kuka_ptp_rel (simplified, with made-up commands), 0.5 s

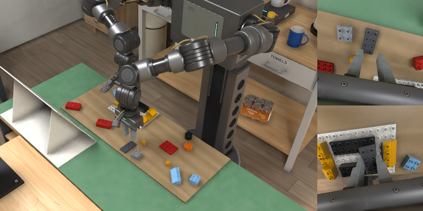R joints 102 13 -112 107 -69 5 -7, 475 -100 66, 0 0 -100, 18 -98 0, 25. L joints 103 -2 -128 66 -59 27 -17, 616 70 66, 0 0 -100, 3 -100 0, 29. Torso joints 744. Base. Camera 1321 879 1172, -55 -51 -66, -70 71 3

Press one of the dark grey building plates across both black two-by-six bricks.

R: PTP_REL {A1 -0.03, A2 -0.10, A3 -0.89, A4 0.06, A5 0.92, A6 -0.18, A7 3.60}
R: GRIP(0.0)
L: PTP_REL {A1 -1.80, A2 -0.76, A3 -0.90, A4 -4.13, A5 0.04, A6 0.85, A7 -3.17}
